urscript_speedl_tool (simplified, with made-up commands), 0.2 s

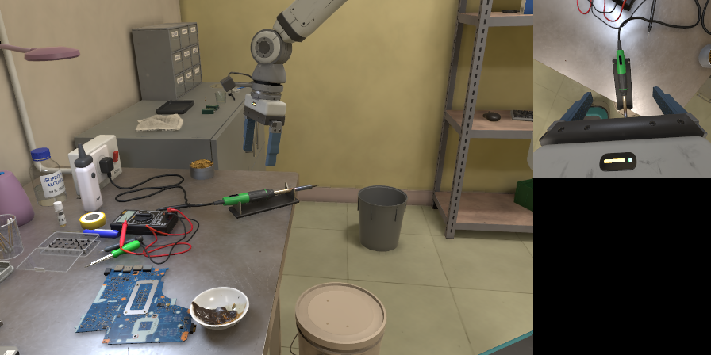R -28 316 882, -16 98 -9, -44 1 90, 110. Camera 452, -1 39 92, 100 3 0

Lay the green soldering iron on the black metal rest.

speedl(in_tool([0.002, 0.001, -0.011, 0.00, 0.00, 0.00]), a=5)
rq_move(0)
